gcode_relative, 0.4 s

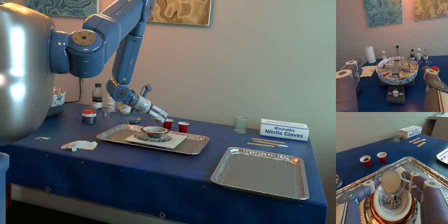R 556 -481 106, 49 -72 -49, -83 -56 -1, 45, tips 0 -35 145, 12 28 147, -12 25 147. L 625 230 288, 95 -30 -7, -31 -94 -16, 126, tips 0 75 145, 12 -74 147, -12 -74 147. Camera -878 -318 414, 97 -14 -20, -12 -99 8

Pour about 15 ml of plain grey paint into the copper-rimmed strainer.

T1 G91 G1 X-1.3 Y0.5 Z-1.2 A-8.3 B-5.2 C0.5 S30.1
